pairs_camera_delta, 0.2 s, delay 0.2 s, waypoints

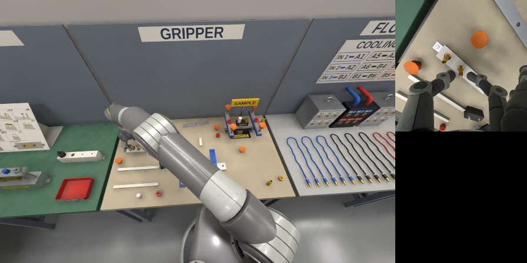R -371 80 950, 0 60 80, 72 -56 41, 25, tips 0 -25 176, 30 124 157, 0 23 178, -30 125 157. Base. Camera 1725, 0 -59 -80

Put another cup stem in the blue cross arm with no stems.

position x=+0 y=+10 z=+15 rotation rx=+0.2 ry=+0.1 rz=-0.3 grip=+1 thumb thumb_x=+0 thumb_y=+0 thumb_z=+0 index index_x=+0 index_y=+0 index_z=+1 middle middle_x=+0 middle_y=+0 middle_z=+1 ring ring_x=+0 ring_y=+0 ring_z=+0 | base forward=+0 left=+0 turn_left=+0.0
